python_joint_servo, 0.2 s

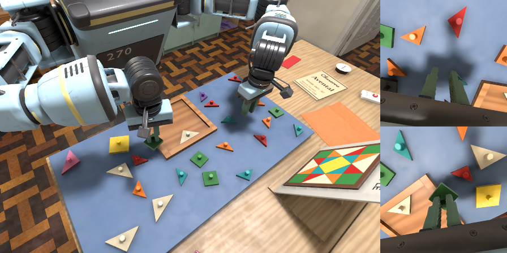R joints 121 34 -89 111 -86 92 -82, 456 -122 97, -1 -1 -100, -36 -93 1, 11. L joints 121 39 -92 96 -87 90 -125, 535 197 86, 0 0 -100, -3 -100 0, 22. Torso joints 395. Base. Camera 786 -258 578, -48 40 -78, 60 80 4
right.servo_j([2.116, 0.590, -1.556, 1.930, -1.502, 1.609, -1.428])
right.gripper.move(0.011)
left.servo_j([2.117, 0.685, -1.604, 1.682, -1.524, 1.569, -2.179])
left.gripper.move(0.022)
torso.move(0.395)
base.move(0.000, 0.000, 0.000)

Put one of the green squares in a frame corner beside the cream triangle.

right.servo_j([2.117, 0.437, -1.562, 1.834, -1.501, 1.599, -1.285])
right.gripper.move(0.000)
left.servo_j([2.115, 0.767, -1.607, 1.622, -1.529, 1.573, -2.305])
